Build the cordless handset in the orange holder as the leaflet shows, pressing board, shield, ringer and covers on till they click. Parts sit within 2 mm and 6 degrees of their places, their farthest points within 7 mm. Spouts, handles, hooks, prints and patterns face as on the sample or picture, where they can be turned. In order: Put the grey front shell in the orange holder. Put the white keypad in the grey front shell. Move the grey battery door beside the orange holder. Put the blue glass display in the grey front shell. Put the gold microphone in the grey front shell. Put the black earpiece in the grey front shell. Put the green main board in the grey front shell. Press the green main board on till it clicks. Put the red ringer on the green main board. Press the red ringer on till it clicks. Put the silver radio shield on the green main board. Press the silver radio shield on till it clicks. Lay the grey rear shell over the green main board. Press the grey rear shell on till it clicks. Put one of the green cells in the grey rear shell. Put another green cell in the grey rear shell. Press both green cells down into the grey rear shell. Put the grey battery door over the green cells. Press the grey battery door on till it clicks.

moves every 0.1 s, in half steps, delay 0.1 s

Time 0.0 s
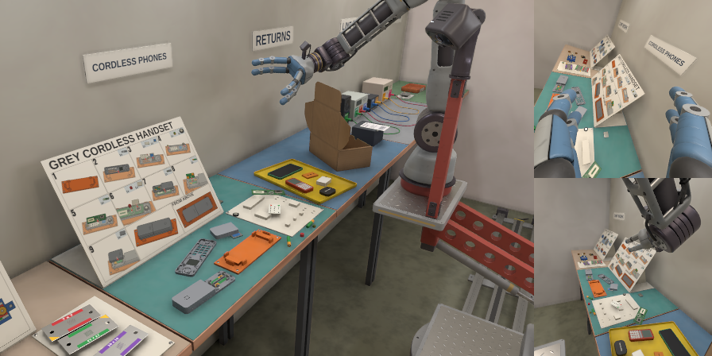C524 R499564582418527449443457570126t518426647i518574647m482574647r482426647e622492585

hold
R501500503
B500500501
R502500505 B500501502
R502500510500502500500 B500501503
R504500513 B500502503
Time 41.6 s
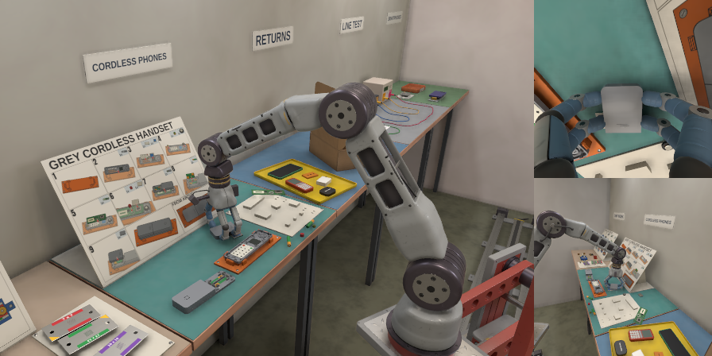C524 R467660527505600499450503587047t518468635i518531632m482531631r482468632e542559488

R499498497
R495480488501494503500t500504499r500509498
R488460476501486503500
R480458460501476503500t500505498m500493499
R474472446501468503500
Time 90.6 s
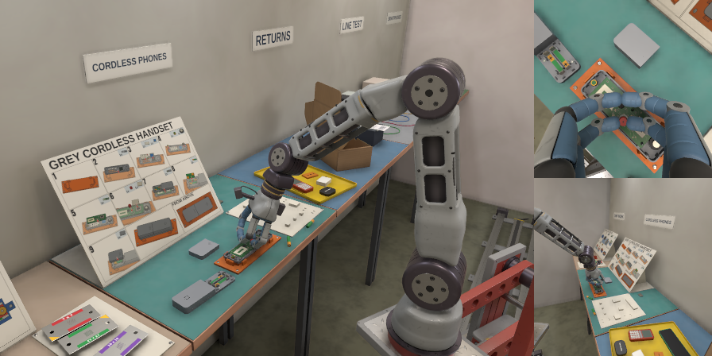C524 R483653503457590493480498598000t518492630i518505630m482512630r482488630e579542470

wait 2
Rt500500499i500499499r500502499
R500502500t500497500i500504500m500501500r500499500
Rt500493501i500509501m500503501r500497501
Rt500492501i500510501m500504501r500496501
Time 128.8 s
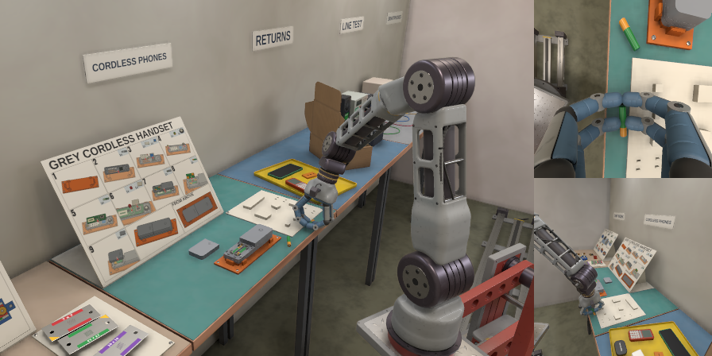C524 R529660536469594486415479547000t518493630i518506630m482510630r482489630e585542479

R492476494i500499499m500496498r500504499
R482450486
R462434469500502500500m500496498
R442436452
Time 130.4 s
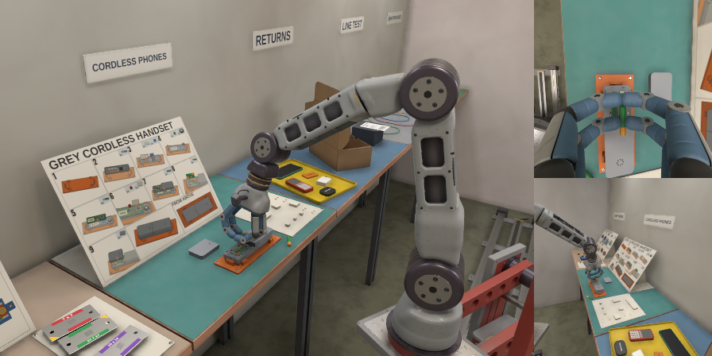C524 R476647493467594488419478554000t518493630i518506629m482510631r482489631e575543469

R490520493
hold
hold
R502500501
hold
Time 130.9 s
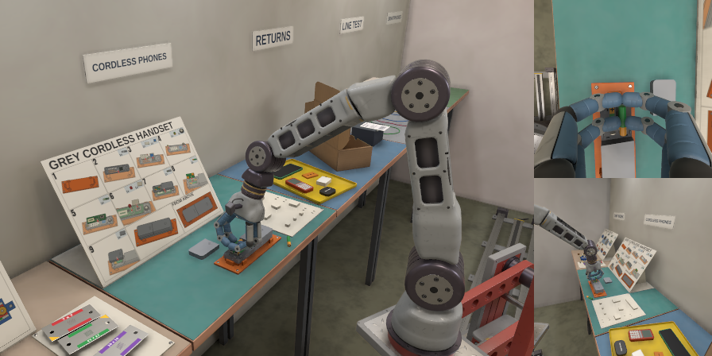C524 R475649492466593488419477554000t518493630i518506629m482510631r482489631e573543470

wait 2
R501506503
R500512504
R501516503
R502514501
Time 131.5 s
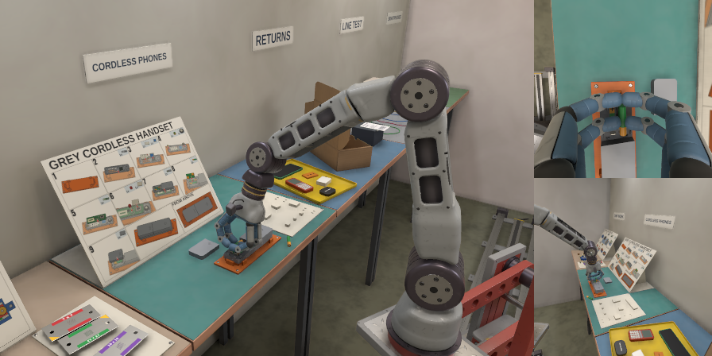C524 R475651492466593488419477554000t518493630i518506629m482510631r482489631e572543470

hold
hold
Rr500503499
hold
hold
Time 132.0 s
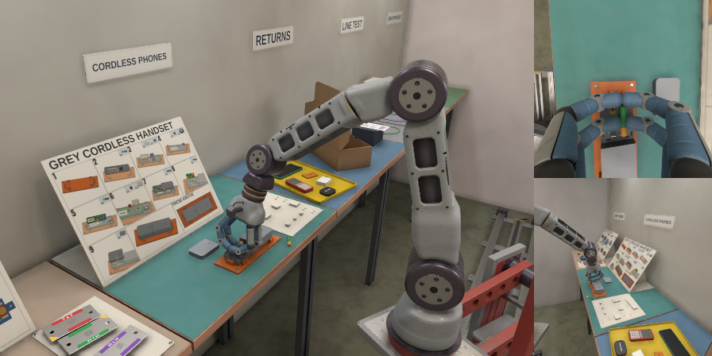C524 R475652492466593488419477554000t518493630i518506629m482510631r482489630e572543470

R499506502t500499500i500501500m500498499r500501500
Rt500495501i500506501m500502500r500498501
Rt500493501i500508501m500504500r500496501
R500506500i500508501m500505500r500495501
Rt500496500r500494502
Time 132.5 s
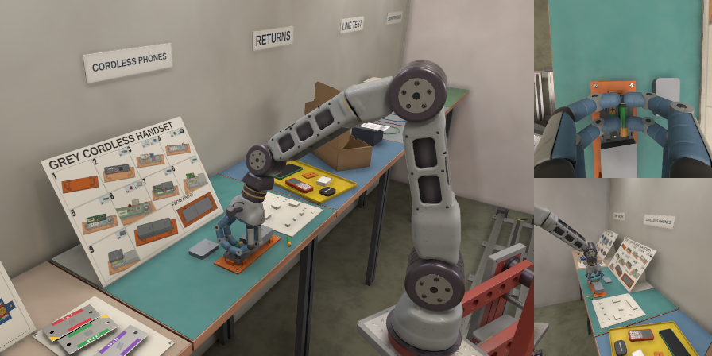C524 R475652492466593488419477554009t518487631i518512630m482513630r482489629e572543470

R500502500i500502500r500494503
R500494500r500493504
R500486500
R500478500r500495503
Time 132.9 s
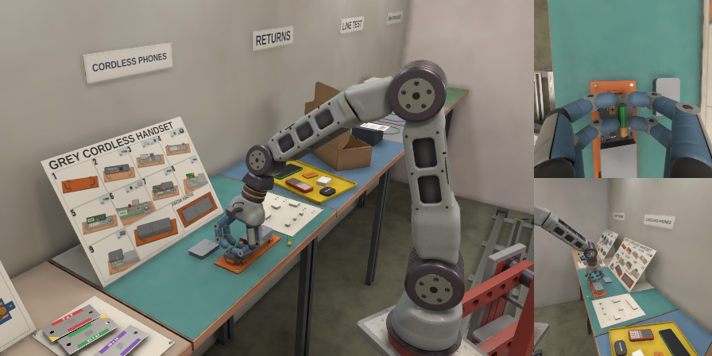C524 R475651492466593488419477554014t518485631i518515631m482515630r482484631e573543470

R500476500r500501500
hold
R500496500
Rr500502499
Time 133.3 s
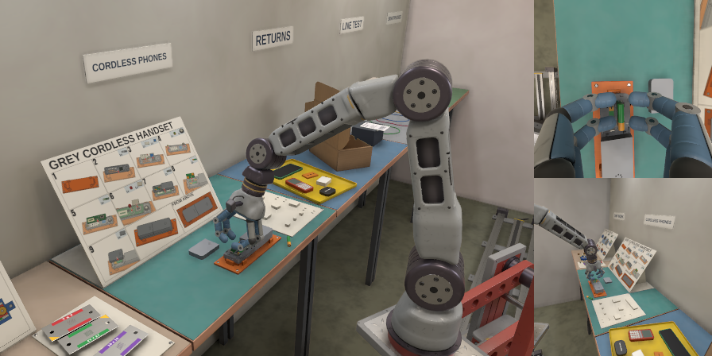C524 R475648492466593488419477554015t518484631i518515631m482515630r482484631e574543469

hold
hold
R514484512506496497500t500499500i500501500m500501500r500499499
R531470523513490493500r500499500
R546468533521484490500r500499500
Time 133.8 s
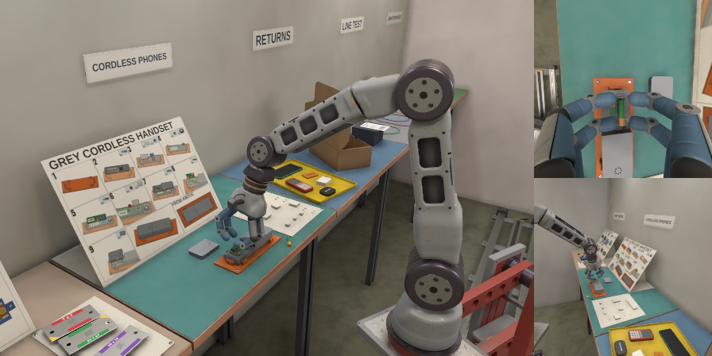C524 R479645495469595491417477550016t518484631i518516631m482516630r482484630e577542468

R554480539526480489500i500501500
R560488545529478488500
R560494545529476488500
R561500543529478488500
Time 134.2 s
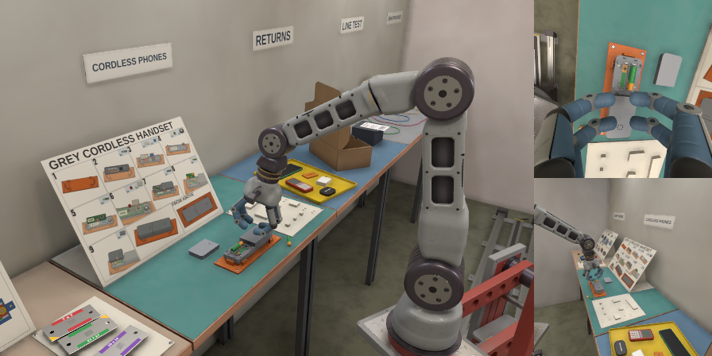C524 R491641504476597506408476532017t518483631i518516631m482516630r482484631e585541466

R563506544530478491500
R563512544531478493500
R561516543531478493500
R558524541530478495500
